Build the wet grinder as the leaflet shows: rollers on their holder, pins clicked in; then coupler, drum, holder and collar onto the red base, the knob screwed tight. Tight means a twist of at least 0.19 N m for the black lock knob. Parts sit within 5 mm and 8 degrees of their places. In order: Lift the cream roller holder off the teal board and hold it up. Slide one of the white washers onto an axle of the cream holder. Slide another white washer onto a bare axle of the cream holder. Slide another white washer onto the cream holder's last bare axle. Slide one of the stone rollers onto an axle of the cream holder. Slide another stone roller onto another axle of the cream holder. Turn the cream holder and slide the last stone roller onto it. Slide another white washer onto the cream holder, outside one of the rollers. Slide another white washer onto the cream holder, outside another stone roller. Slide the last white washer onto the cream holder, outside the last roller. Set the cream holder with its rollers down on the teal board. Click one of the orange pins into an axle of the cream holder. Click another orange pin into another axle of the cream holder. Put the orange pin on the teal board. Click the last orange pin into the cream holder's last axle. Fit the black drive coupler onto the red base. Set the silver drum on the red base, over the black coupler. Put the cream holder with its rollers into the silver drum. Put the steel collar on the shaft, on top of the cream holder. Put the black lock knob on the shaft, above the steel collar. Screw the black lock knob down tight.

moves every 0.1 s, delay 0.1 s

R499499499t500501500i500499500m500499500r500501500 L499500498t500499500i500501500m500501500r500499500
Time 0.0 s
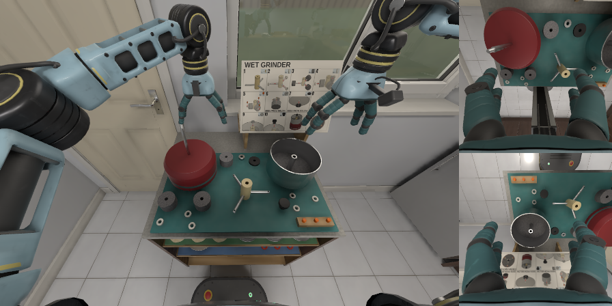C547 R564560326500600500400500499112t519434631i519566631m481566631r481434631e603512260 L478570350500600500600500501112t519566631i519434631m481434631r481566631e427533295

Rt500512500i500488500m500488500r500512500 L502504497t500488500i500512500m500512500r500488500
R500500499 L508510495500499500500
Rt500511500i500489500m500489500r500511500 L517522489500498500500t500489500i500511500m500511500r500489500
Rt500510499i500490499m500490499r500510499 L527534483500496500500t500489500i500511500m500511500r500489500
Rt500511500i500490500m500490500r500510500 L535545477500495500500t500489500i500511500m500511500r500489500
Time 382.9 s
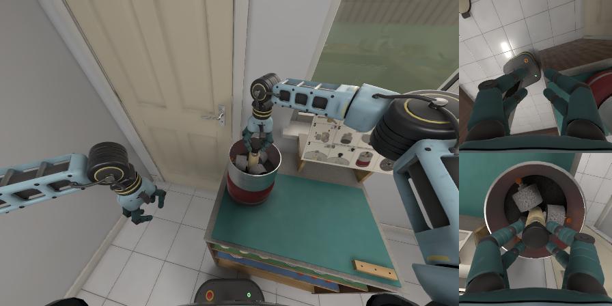C547 R524605354500600500400500496033t519476631i519525631m481525631r481476631e575541297 L437618297500600500549500587026t518521631i519479631m481479631r481521631e375554253

R501499498500427500500i500501500
R501499498500426500500m500501500r500499500
R501500498500426500500
R501500499500427500500
R501500499500427500500
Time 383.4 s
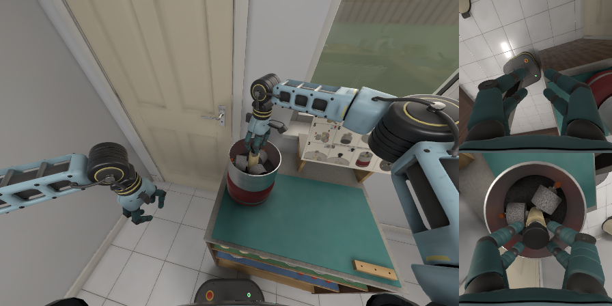C547 R524605354500600500451500413035t519474631i519526631m481526631r481474631e576543298 L437618297500600500549499587026t518521631i519479631m481479631r481521631e375554253

R501499499500427500500
R501499498500427500500
R501500498500427500500
R501500498500426500500
R501499499500426500500
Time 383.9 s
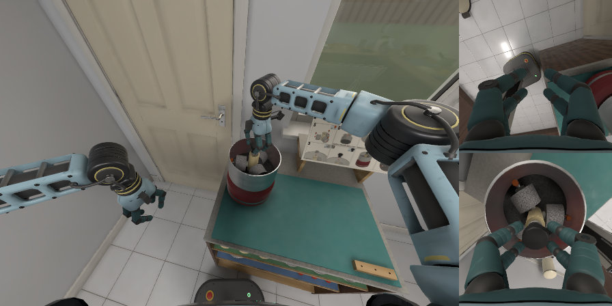C547 R524605354501600500548500413035t519474631i519526631m481526631r481474631e576545298 L437618297500600500549500587026t518521631i519479631m481479631r481521631e375554253

R501500499500426500500
R501500499500427500500e499501500
R501500499500427501500
R501499498500427501500
R501499498500427500500
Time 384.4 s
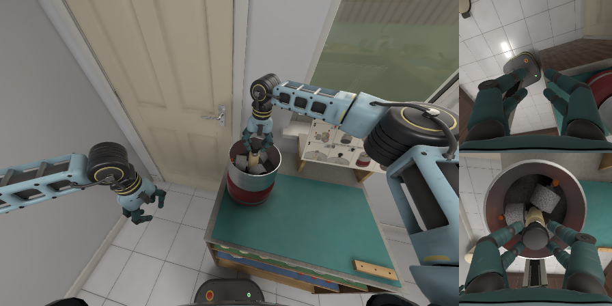C547 R524605354500600500600500506035t519474631i519526631m481526631r481474631e576546298 L437618297500600500549500587026t518521631i519479631m481479631r481521631e375554253

R501499499500427500500
R501499499500426500500
R501499499500426500500
R501500499500426500500
R501500498499427500500
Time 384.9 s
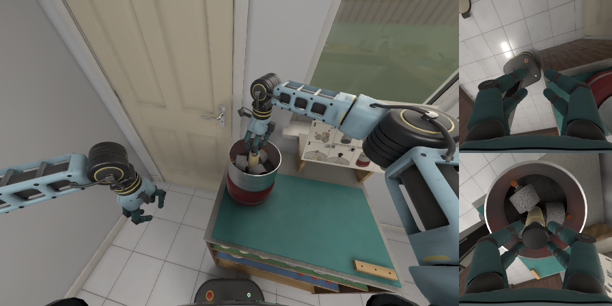C547 R524604354500600501555499583035t519474631i519526631m481526631r481474631e577547298 L437618297500600500549500587026t518521631i519479631m481479631r481521631e375554253

R501500498499427500500t500505500i500495500m500496500r500504500
R501499499500427500500
R501499499500430500500i500495500m500496500r500504500
R501499499500449500500t500504500i500496500m500496500r500504500
Rt500499500i500499500m500496500r500504500
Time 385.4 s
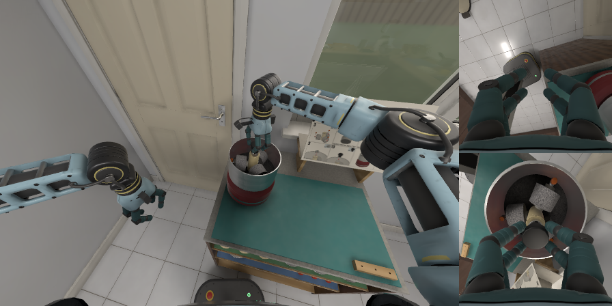C547 R524604354500600500454500589026t519479631i519522631m481522631r481478631e577549298 L437618297500600500549499587026t518521631i519479631m481479631r481521631e375554253

Rt500502499i500496498m500497499r500504499
Rt500505498i500491497m500492498r500508498
Rt500506498i500490497m500493498
Ri500491498
R501500499500512500500e498497500
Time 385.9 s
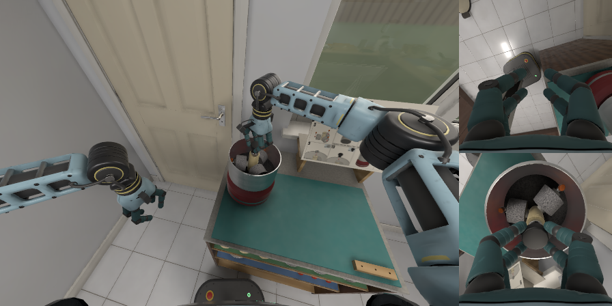C547 R524605354501600500446500584024t519480630i519520631m481520631r481479631e577549298 L437618297500600500549500587026t518521631i519479631m481479631r481521631e375554253

R501500499500533500500i500492498
R501500499500553500500r500507498
R502500499500565500500m500493498r500508498
R501500499501570500500t499506499i500490497m500492498r500509497
R501500498501572500500t499507498i500489496m500491497r500511496
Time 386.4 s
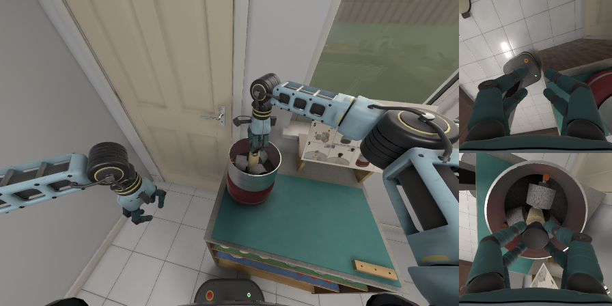C547 R524605355501600500499500600024t519480630i519520631m481520631r481479631e576548298 L437618297500600500549499587026t518521631i519479631m481479631r481521631e375554253

R501500498501572500500t499508498m500490497
R501500499500572500500
R501500499500572500500e497494500
R501500499500572500500t500507498
R501500499501573500500
